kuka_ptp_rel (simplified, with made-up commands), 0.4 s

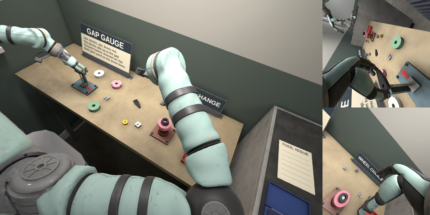R joints 79 90 -47 121 -129 94 -154, 485 -280 1095, 0 0 -100, 100 0 0, 81, tips 13 -10 103, 18 89 104, 3 90 105. L joints 54 88 -50 122 111 -44 -39, 469 234 947, 41 1 -91, -10 99 -3, 52, tips 13 -7 105, 18 -73 105, 3 -70 105. Torso joints 222. Base. Camera 116 -439 1507, 56 30 -78, 55 -83 8

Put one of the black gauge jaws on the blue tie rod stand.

L: PTP_REL {A1 -2.26, A2 -0.78, A3 -0.20, A4 -0.39, A5 -1.75, A6 2.57, A7 -1.89}
L: GRIP(35.4)
L: SET_thumb({thumb_x -0.5, thumb_y -8.0, thumb_z -0.9})
L: SET_index({index_x 0.4, index_y 5.1, index_z 0.0})
L: SET_middle({middle_x 0.0, middle_y 1.6, middle_z 0.0})
